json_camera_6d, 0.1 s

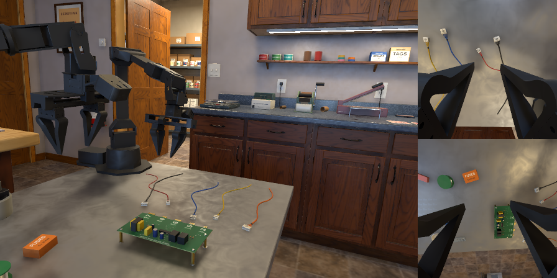R -260 10 543, -10 96 25, 36 -20 91, 66. L -122 38 792, -14 99 1, -92 -13 36, 38. Camera 339, 4 -98 -20
{"right": {"position": [-0.260, 0.010, 0.543], "rotation": [-0.929, -0.182, 0.321, 0.355, -0.204, 0.912], "gripper": 0.066}, "left": {"position": [-0.122, 0.038, 0.792], "rotation": [-0.356, -0.043, -0.933, -0.924, -0.129, 0.359], "gripper": 0.038}}

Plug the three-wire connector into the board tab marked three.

{"right": {"position": [-0.260, 0.010, 0.543], "rotation": [-0.929, -0.182, 0.321, 0.355, -0.205, 0.912], "gripper": 0.066}, "left": {"position": [-0.120, 0.055, 0.792], "rotation": [-0.224, -0.040, -0.974, -0.967, -0.115, 0.227], "gripper": 0.035}}
